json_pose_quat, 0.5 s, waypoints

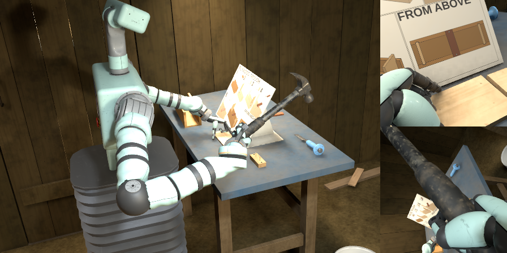R 320 -277 380, -3 95 32, 72 24 -65, 0, tips 33 56 80, 18 29 62, -2 29 60. L 476 368 14, 3 -55 -84, -100 -6 0, 61, tips 12 11 103, 13 -89 104, 5 -37 63. Base. Camera -81 -1467 973, 19 89 -42, 97 -25 -8
{"right": {"position": [0.320, -0.277, 0.380], "rotation": [0.749, -0.532, -0.241, -0.312], "gripper": 0.000, "thumb": [0.033, 0.056, 0.080], "index": [0.018, 0.029, 0.062], "middle": [-0.002, 0.029, 0.060]}, "left": {"position": [0.476, 0.368, 0.014], "rotation": [0.196, 0.696, -0.659, 0.207], "gripper": 0.061, "thumb": [0.012, 0.011, 0.103], "index": [0.013, -0.089, 0.104], "middle": [0.005, -0.037, 0.063]}, "base": [0.000, 0.000, 0.000]}

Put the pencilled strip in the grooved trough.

{"right": {"position": [0.320, -0.276, 0.381], "rotation": [0.744, -0.528, -0.255, -0.320], "thumb": [0.030, 0.062, 0.075], "index": [0.017, 0.028, 0.053], "middle": [-0.003, 0.030, 0.051]}, "left": {"position": [0.462, 0.368, 0.015], "rotation": [0.196, 0.697, -0.658, 0.207]}}
